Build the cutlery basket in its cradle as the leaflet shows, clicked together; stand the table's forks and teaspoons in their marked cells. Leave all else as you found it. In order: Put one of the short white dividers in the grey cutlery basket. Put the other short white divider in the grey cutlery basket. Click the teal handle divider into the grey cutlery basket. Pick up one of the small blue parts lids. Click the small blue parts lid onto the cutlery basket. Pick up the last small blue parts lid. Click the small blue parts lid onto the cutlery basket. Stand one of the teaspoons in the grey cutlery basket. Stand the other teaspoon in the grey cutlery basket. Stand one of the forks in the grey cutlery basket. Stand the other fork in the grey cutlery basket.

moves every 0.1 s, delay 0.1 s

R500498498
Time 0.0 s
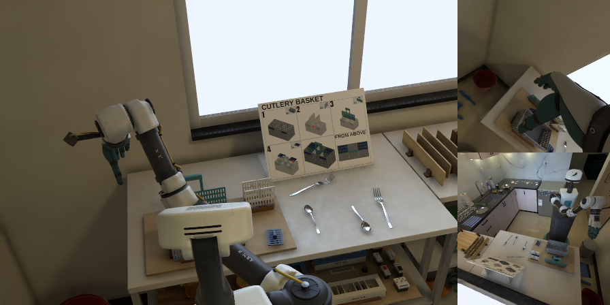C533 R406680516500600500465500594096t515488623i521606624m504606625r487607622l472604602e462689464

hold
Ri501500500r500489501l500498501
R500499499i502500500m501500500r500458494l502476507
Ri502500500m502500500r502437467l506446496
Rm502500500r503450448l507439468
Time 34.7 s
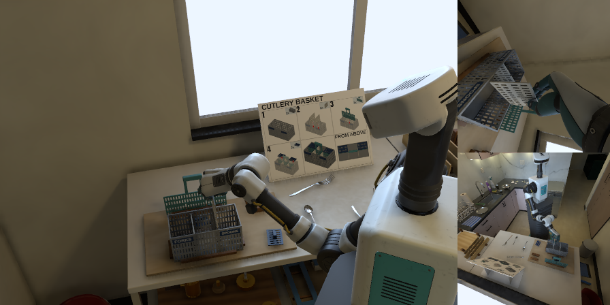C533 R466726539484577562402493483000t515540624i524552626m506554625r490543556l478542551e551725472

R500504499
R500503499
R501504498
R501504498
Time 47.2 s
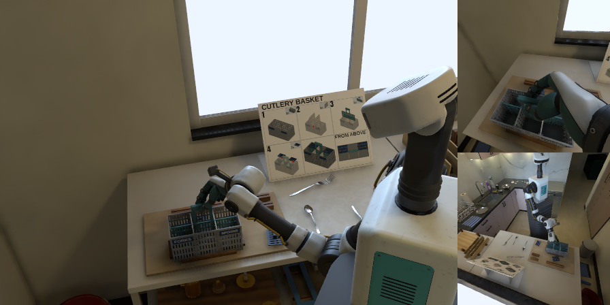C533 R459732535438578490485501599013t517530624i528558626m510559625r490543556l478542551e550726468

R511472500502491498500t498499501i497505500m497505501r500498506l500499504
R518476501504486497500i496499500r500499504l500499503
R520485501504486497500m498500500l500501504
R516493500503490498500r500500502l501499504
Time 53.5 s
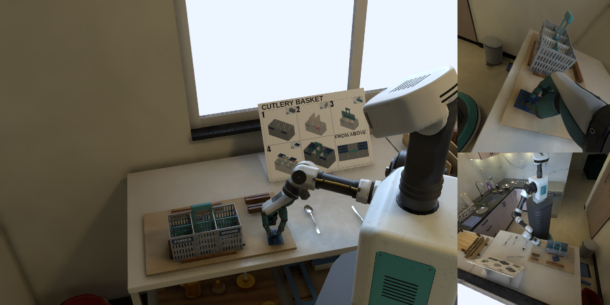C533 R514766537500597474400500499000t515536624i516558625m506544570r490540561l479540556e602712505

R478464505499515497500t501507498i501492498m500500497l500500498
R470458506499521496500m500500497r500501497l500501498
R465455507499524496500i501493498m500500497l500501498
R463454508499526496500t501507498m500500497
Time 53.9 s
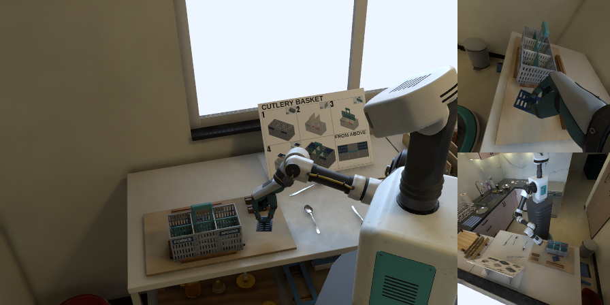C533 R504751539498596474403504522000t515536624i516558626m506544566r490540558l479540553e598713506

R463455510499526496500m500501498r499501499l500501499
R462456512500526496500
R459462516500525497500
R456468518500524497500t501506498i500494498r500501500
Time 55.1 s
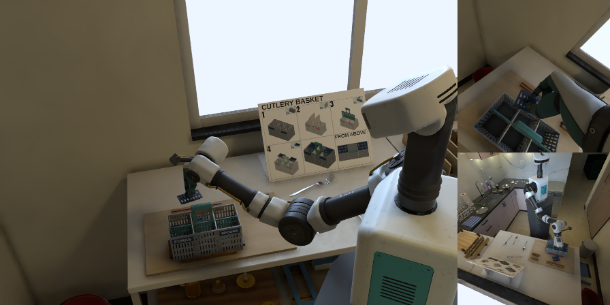C533 R446729545478597489466504594001t515535624i516558626m506545564r490542557l478541552e527706482

R484523477503512502500
R493517486502507501500
R498509493
hold
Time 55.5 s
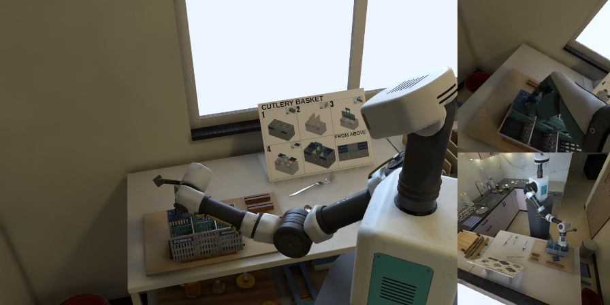C533 R439738537475597496481499598001t515535624i516558626m506545564r490542557l478541552e523706472

hold
hold
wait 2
R502498498
hold
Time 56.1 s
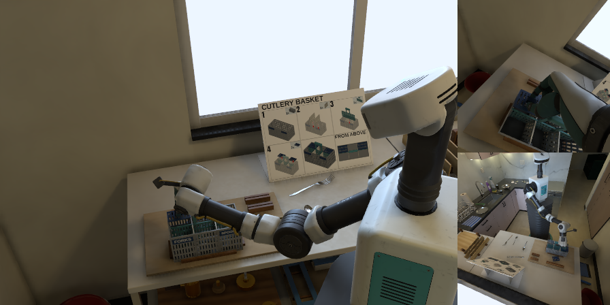C533 R439738537475597496481499598001t515535624i516558626m506545564r490542557l478541552e523706471

hold
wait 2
R501500499502501501500
R501503499504502501500
R501504498504502501500
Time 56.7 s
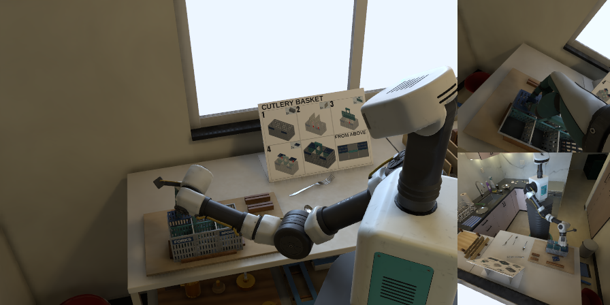C533 R439738537475597497481498598001t515535624i516558626m506545564r490542557l478541552e523707471

R501502498503501501500
R501502498502501501500
R501503499
R501504499501500500500
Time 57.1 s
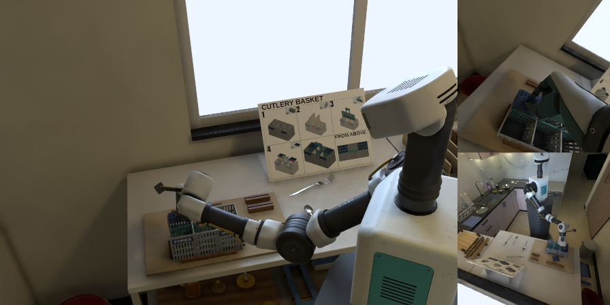C533 R440740537473596502483494598001t515535624i516558626m506545564r490542557l478541552e524708469

R501503499
R500503499
R499502499
R499501500
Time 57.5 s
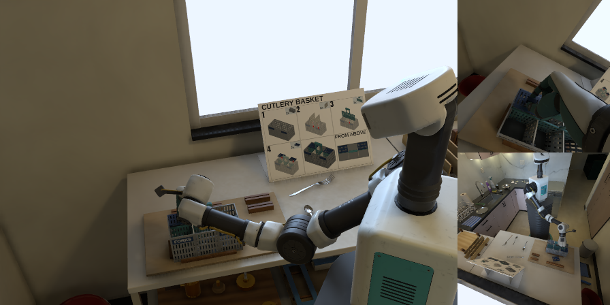C533 R440743537474596502483493598001t515535624i516558626m506545564r490542557l478541552e525709469

hold
R501499499
hold
hold
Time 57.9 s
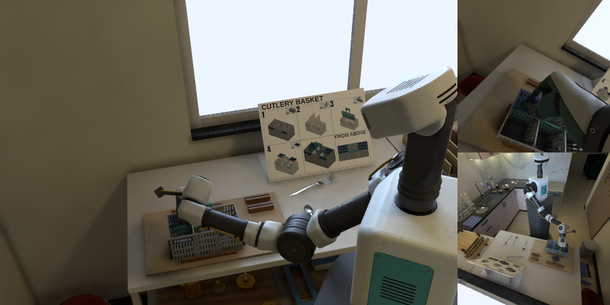C533 R439743537473596502483493598001t515535624i516558626m506545564r490542557l478541552e524708469

R500501499t501508498i501492497m500500501
R500505499t502513496i502487495
R501506498t502516495i503484494m501500500
R501509498t502516494i503484494m500500499r500501499
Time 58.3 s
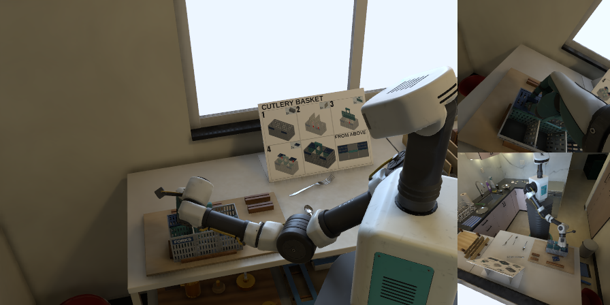C533 R439744538473596503483493598001t516536624i516558625m506545564r490542557l478541552e524708470

R501511498l500500499
R501513499
R500514499
hold
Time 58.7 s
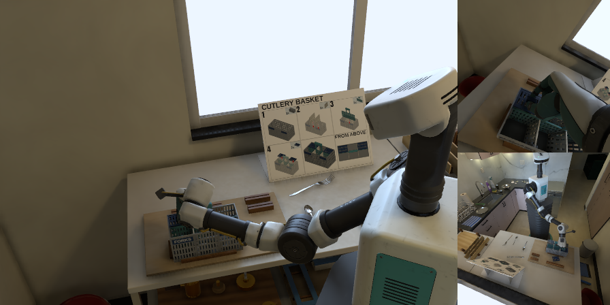C533 R439744537472596503483492598000t516537624i517558625m506545564r490543556l478541551e525708470

hold
R500515498
R500517498
R501518498
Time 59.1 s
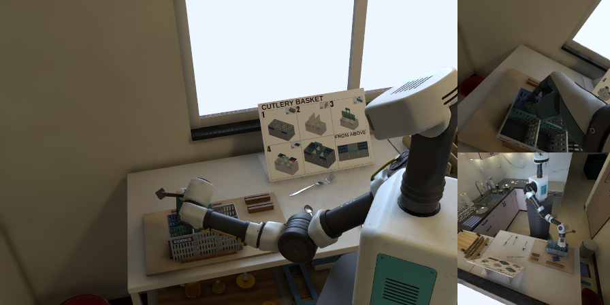C533 R439745537472596503483492598000t516537623i517558625m506545563r490543556l478541551e524708470

R501519499
hold
hold
R500508499t500508498i501492497
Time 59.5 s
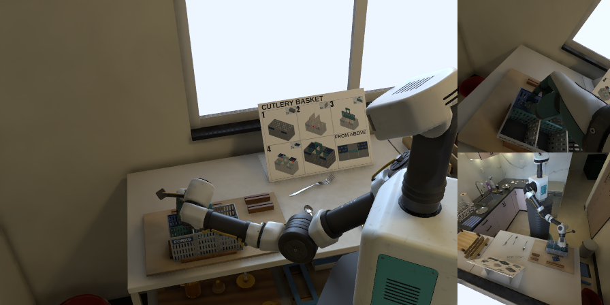C533 R439745537472596503483492598000t516537623i517558625m506545563r490543556l478541551e524708470

R500499498t501500500i500499500
R500496498t500498500i500502500
R500494498t500496500i500504500
R501485499t500490500i499512500m500500502r500499502l500499501
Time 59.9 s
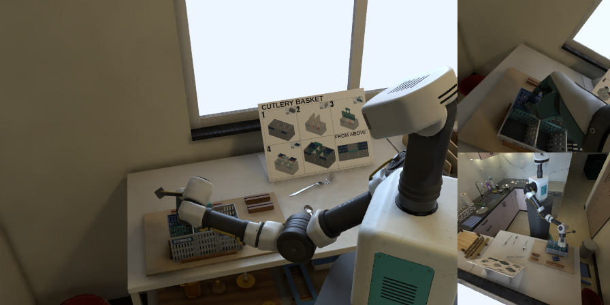C533 R439744538473596502483493598003t516534624i516559626m506545563r490543556l478541551e524708470

R502475503500499501500t500486500i499512500m500499505r500500504l501497503
R503479520498495505500t499491501m500499504r500499504l501498505
R504490539495491508500i499503500m500500506r500497504
R507504550494488509500m500500506r500498504
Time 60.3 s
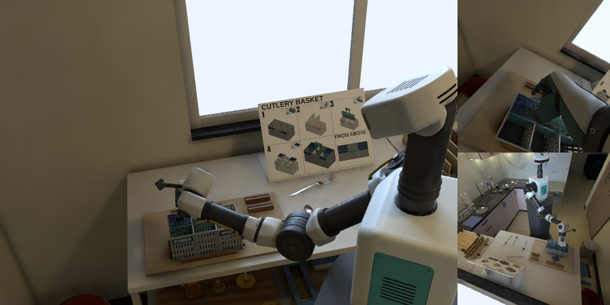C533 R439738541471596500481494598020t516522624i516571625m506544567r490542560l479539554e525708472

R510513549493487510500r500498504l500500502
R517526539493487511500r500500502
R523533527494488511500m500500501r500500502l500500502
R524536509495489510500m500500501
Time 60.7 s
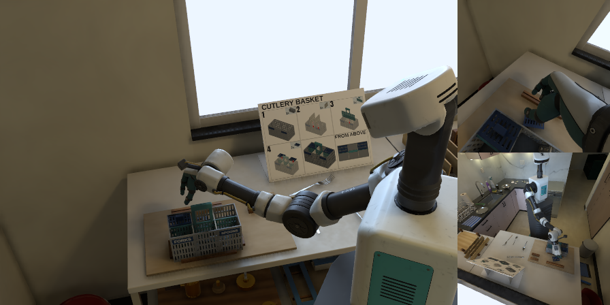C533 R443743560459590485464499593021t515522625i515572626m506544573r490540564l478539557e532706490

R520531496495490510500r500500502l501500502
R513524490496493507500
R507515491498496504500
R502506494
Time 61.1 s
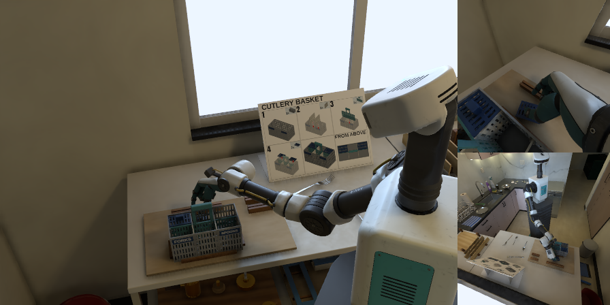C533 R451757561451583473451500587021t515522625i515572626m506544574r490540566l479539559e543711494

hold
hold
hold
R501508498t500506500i500494500
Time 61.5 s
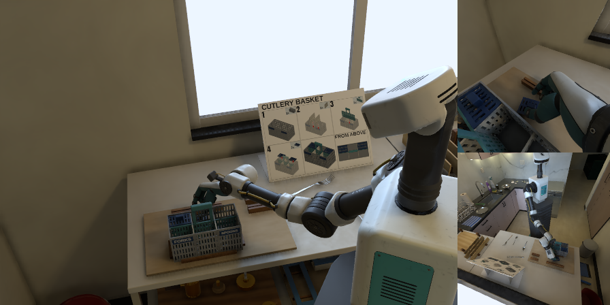C533 R451759559450582471450500587021t515522625i515572626m506544574r490540566l479539559e544712494

R501518498500500499500
R501520498t500506500i500494500
R500514499t499505500i500494500
R500508498t499505500i500494500
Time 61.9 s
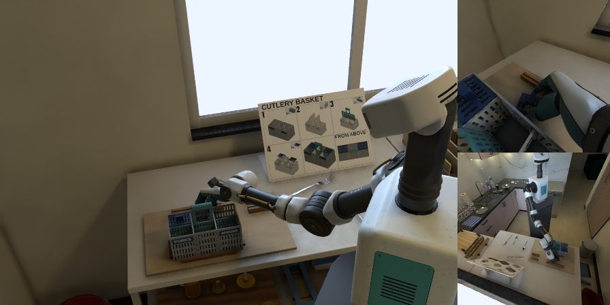C533 R452766559451582471450500587012t515528625i515566626m506544574r490540566l479539559e542711494

Rt500505500i501494500
R501498498t500505500i501494500
Rt500506500i501494500
Rt500506500i501494500
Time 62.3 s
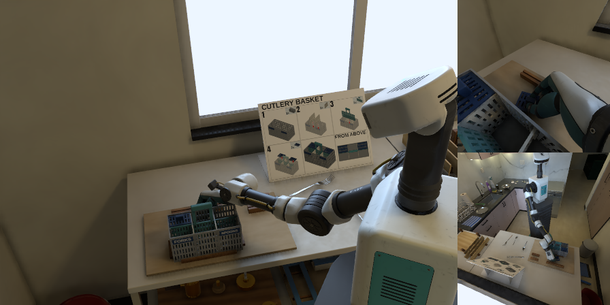C533 R452767559451582471450500587003t515534625i516559626m506544574r490540566l479539559e541710494

Rt500504498i500495498
Rt501508497i501492497m500500498r500501498l500500499
Rt501512495i502488495m500500497r500500497l500500497
Rm500500497r500500497l501500497
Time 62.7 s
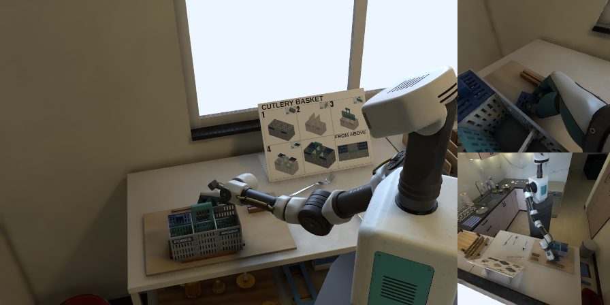C533 R452767559451582471450500587001t515535625i516557626m506544573r490540565l479539559e541710494

Rm500500497r500500497
Rm500500497r500500497l501501498
Rm500500497r500500497l500500498
R501496499
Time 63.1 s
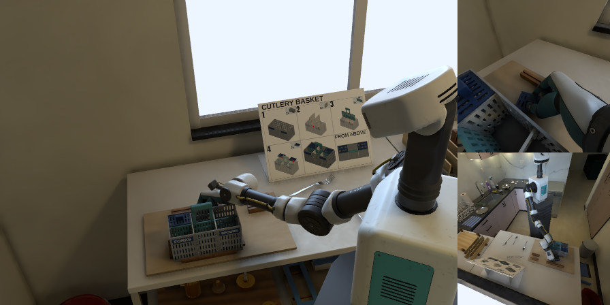C533 R452767559451582471450500587000t515535624i516557626m507544569r490540562l479539555e541710494

R500485501t501510497i502490496m500500497r500500497l500500498
R498472505500501500500t501509498i501491497m500500497l500501498
R495458511500502499500t501508498m500500497r500501497l500501498
R495451516500503499500i501492498m500500497
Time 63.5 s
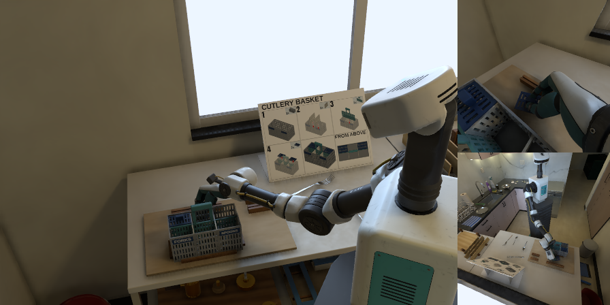C533 R451760561451582472451501587001t515535624i516557626m507544566r491540558l479540553e542710495

R503446517500505499500m500501498l500501499
R514450512500506498500r499502499
R530463502500508499500t501508498i501492497
R542477491500509499500
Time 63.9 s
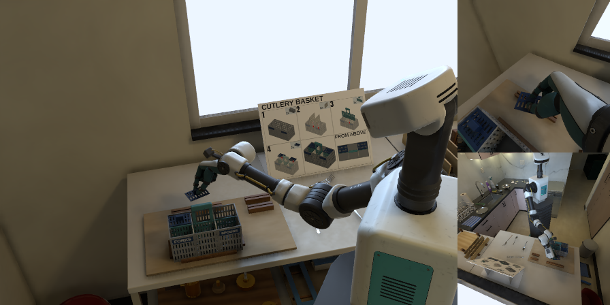C533 R454740568450583476458501591001t515535624i516557626m507545563r490542557l478541552e543708498

R546489476500510500500
R543493463500512501500m500500501
R534499455500512501500
R523501454500510501500i501493498
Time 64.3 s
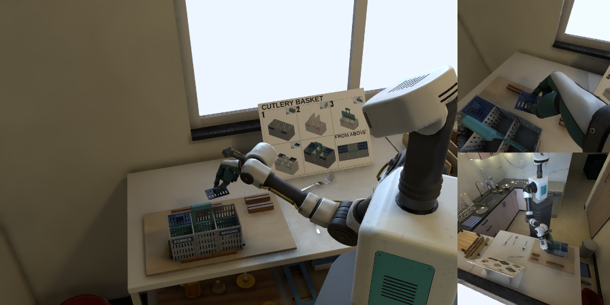C533 R472736557447583484473501596001t515535625i516557626m507545564r490542557l478541552e561720493

R512505463500507501500
R504507475
R500506487500501500500
hold
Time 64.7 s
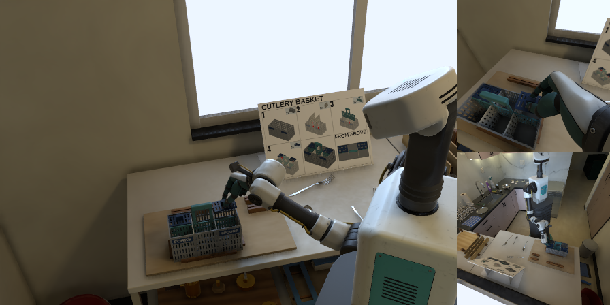C533 R476738544445583490482500598001t515535625i516558626m507545564r490542557l478541552e567728480

hold
hold
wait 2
R499499498
hold
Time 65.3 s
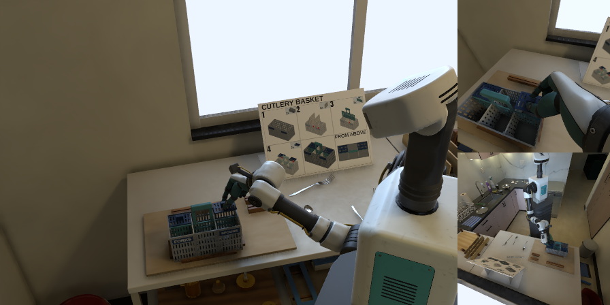C533 R476738544445583490482500598001t515535625i516558626m507545564r490542557l478541552e567729479

R499499499
hold
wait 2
R500500498500501500500
R499502498501502500500
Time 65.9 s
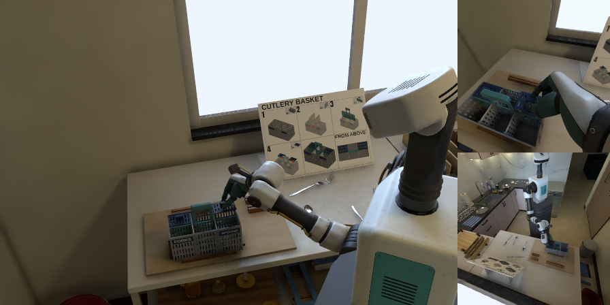C533 R475739544445583490482500598001t515535625i516558626m507545564r490542557l478541552e567729478

R499504498501502500500
R499503498501502500500
R500502498
R500502499501501500500
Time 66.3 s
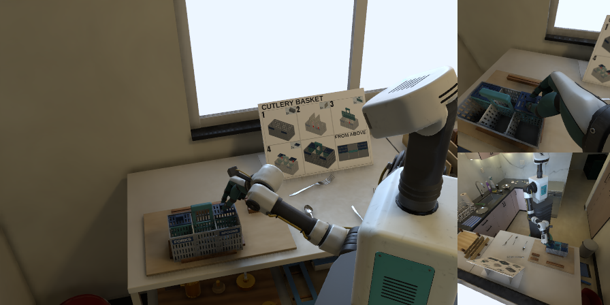C533 R475740544444583492485499599001t515535625i516558626m507545564r490542557l478541552e566729476

R500504499
R500504499
R500504499
R501503499
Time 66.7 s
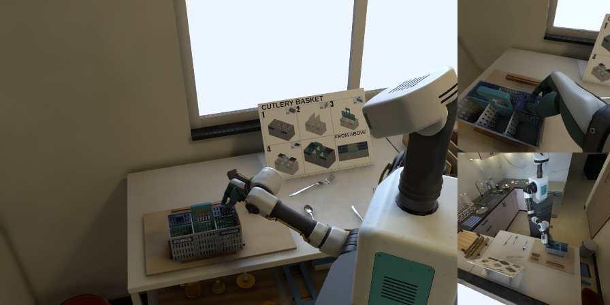C533 R475742544444583493485499599001t515535625i516558626m507545564r490542557l478541552e566729475

R501502499
hold
hold
R500499499
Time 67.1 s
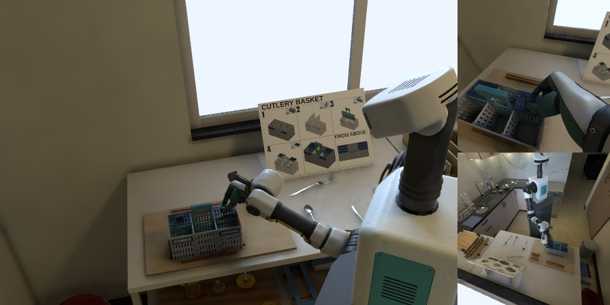C533 R475744544444583493485499599001t515535625i516558626m507545564r490542557l478541552e566729475

R500502499t502511496i502487495r500500501l500500501
R500505499t502516494i503482493
R500507499m500500499r500501500l500501500
R500509499t501516494r500501499
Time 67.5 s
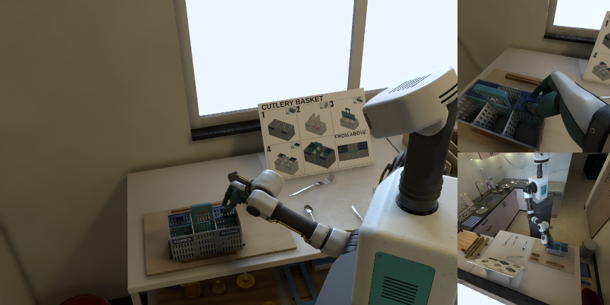C533 R475744544444583493485498599001t516536624i516557626m507545564r490542557l478541552e567730475

R500511499l500501499
R499513499m500500499r500500499
R499514499
hold
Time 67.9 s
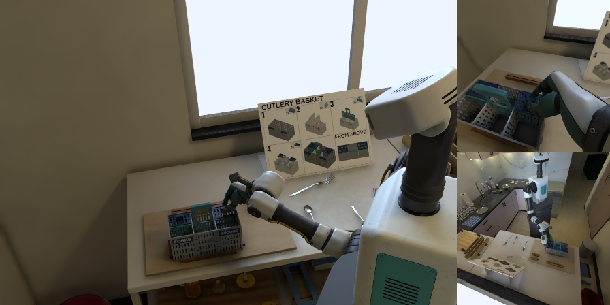C533 R475745544443582494485498599000t517536624i516557626m507545563r490543557l478542551e567730475

hold
R499515499
R499517499
R499518498
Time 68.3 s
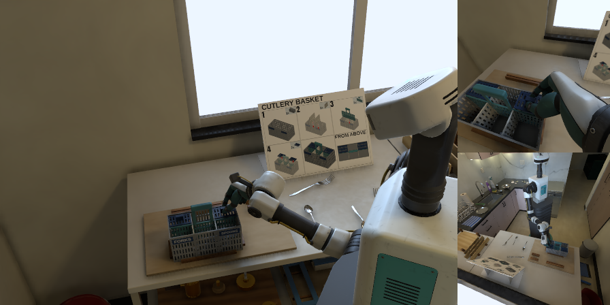C533 R475745544443582494485497599001t517535624i517557625m507545563r490543556l478542551e567730476

R499519498
hold
R499519498
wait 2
R499508498t500509498i501491497
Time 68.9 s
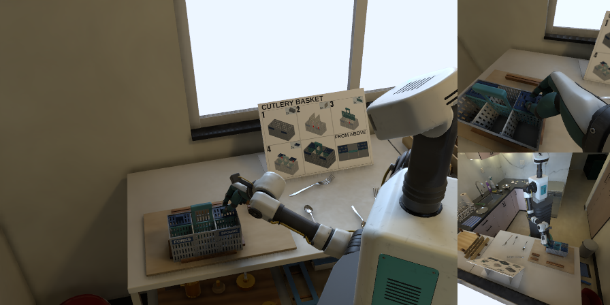C533 R475745544442581494485497599001t518535624i517557625m507545563r490543556l478542551e567730476

R499498498t499500500i500499500
R499496498t500498500i500502500
R499494498t501496500i500504500
R500484498501498500500t500495500i499507500m500500502r500499502l500499501
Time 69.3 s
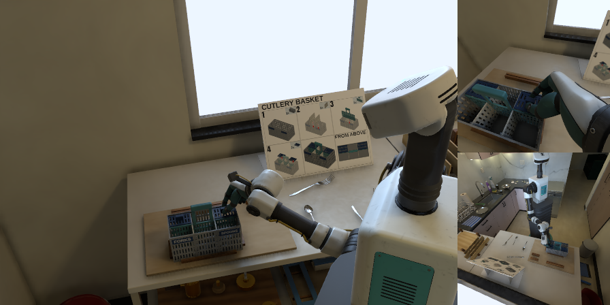C533 R475745544444583493485499599004t517533624i517558626m507545563r490543556l478542551e567730476

R503473499501496500500t499495500m500500504r500498504l501497503
R509471502502489499500t498498500i499504500m500500505r500499503l501499503
R514478504503483498500m500499508r500499506l501499505
R515487504503484498500
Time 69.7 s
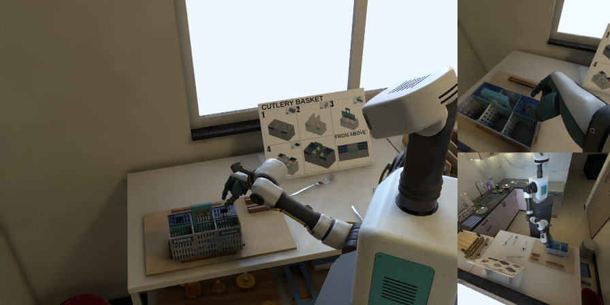C533 R477735545446584489475497597011t516528624i516565626m507545567r490541560l478540554e569728480

R512494503502488498500m499500502r500499505l500499504
R506498500501494499500m499500502r500500502
Rr500500502
Rm500500502l501500501
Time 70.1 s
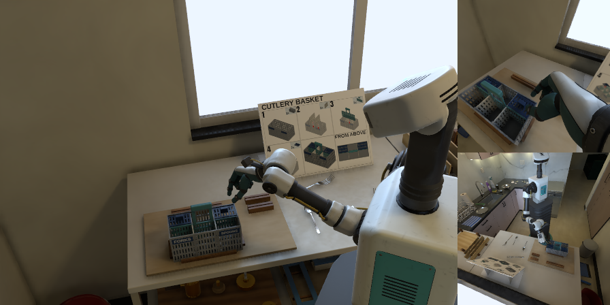C533 R482734546450585483461495592011t516529624i516565626m506544572r490540565l478539559e577725489

Rm500500501
Rm500500501
hold
R501498500
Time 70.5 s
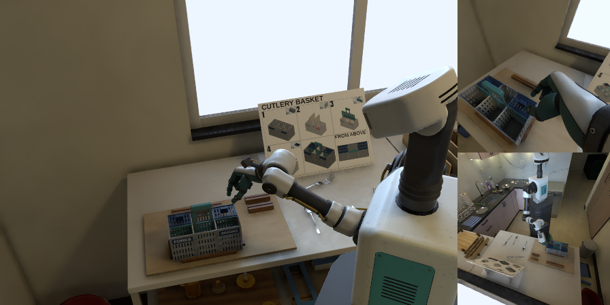C533 R482734546450585483461495592011t516529624i516565626m506544574r490540566l479539559e578726489

R501498501
hold
R500499499
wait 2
B500497496
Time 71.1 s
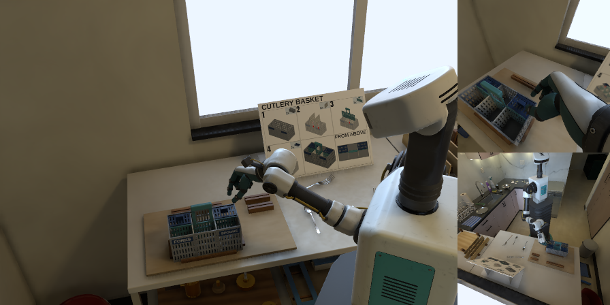C533 R482734546450585483461495592011t516529624i516565626m506544574r490540566l479539559e578725490

B498489483
B496478467
B495471458
B496471459
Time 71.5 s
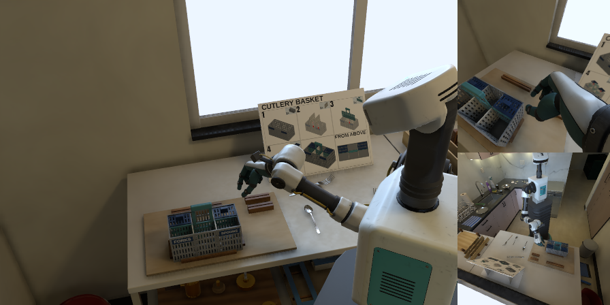C533 R493734555449585487467495594011t516529624i516565626m506544574r490540566l479539559e585725493

B497479470
hold
hold
hold
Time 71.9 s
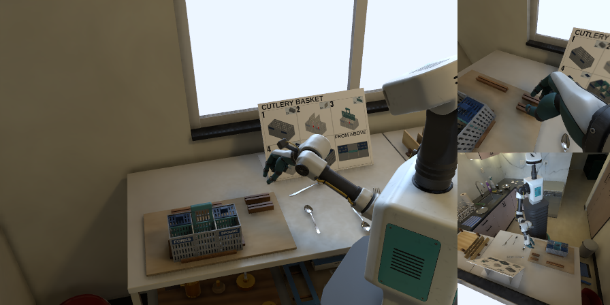C533 R511734568448585490474496596011t516529624i516565626m506544574r490540566l479539559e597725497

hold
hold
hold
hold
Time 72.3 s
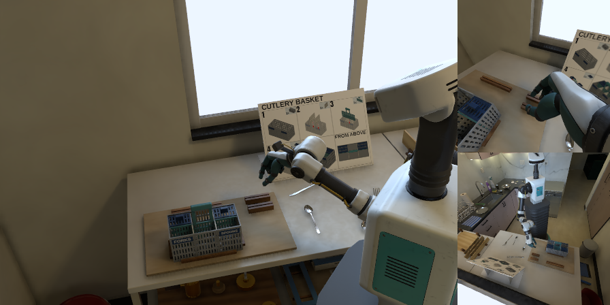C533 R508734565448585490474495596011t516529624i516565626m506544574r490540566l479539559e596725497

hold
hold
hold
R500498498500499500500t499499500i499501500
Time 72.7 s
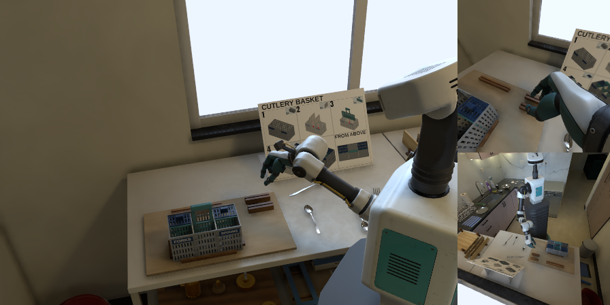C533 R509734566448585490474495596011t516529624i516565626m506544574r490540566l479539559e596725497

R503497499501493499500t499487500i499512500
R507496499503487498500t500485500i500514500
R518498500504479497500t500488500
R529503501504474496500
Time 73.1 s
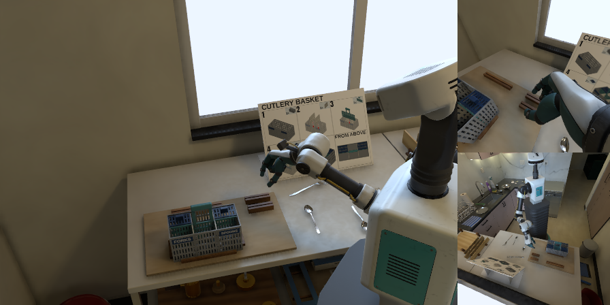C533 R511733566452586486461494592028t515517624i515577626m506544574r490540566l479539559e600724500

R534508504505470496500
R533513505505470496500
R532516505505470496500
R530518505505470495500
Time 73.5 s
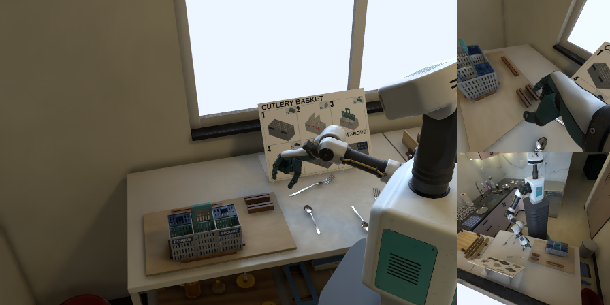C533 R525738567466591474426492567033t515514624i515579626m506544574r490540566l479539559e622709514

R527521505505470495500
R524524504505470496500
R521527503505469496500
R519529503505470496500
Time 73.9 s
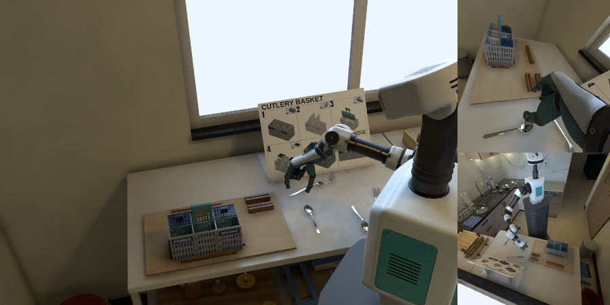C533 R537748569485594470405494529033t515514624i515579626m506544574r490540566l479539559e624701520

R516529502505471496500
R514527500505474496500
R509521499504481497500
R506516499502488498500
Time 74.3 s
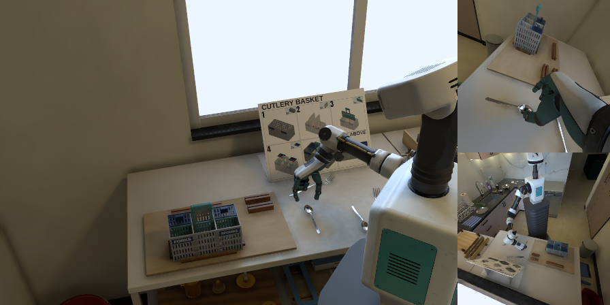C533 R545761570501596473400499491033t515514624i515579626m506544574r490540566l479539559e611705521

R503508499
R502502499501498499500
R501498499
hold
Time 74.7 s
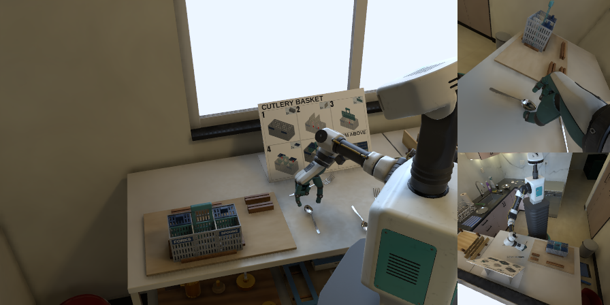C533 R546765570505597475401500483033t515514624i515579626m506544574r490540566l479539559e606707521

R500499499t500507500i499495500
R500508499
R500516499i500494500
R500518499t500504500i500494500
